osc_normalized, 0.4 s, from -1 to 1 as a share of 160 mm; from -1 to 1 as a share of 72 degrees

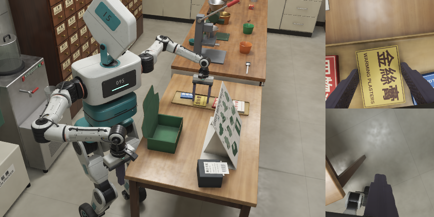R 500 -260 942, 0 0 -100, 1 -100 0, 0. L 165 609 820, 10 -14 -98, -81 -58 0, 83. Base. Camera 1352 -806 2033, -60 55 -58, 66 75 2

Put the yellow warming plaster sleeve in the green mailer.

[0.000, 0.000, 0.000, 0.000, 0.000, 0.000, 1.00, 0.029, -0.087, 0.366, 0.000, 0.000, -0.149, -0.14, 0.000, 0.000, 0.000]
